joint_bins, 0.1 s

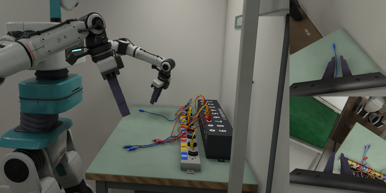R joints 59 75 -41 132 87 -93 33, 397 -288 1029, 32 12 -94, -34 94 0, 22. L joints 83 59 -102 79 76 -99 -6, 417 509 863, -33 37 -87, 49 85 18, 22. Torso joints 379. Base. Camera 551 -1053 1251, -12 97 -22, 99 12 1

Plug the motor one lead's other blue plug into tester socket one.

128 128 128 128 128 128 128 44 124 121 125 116 130 123 118 43 128 128 128 128
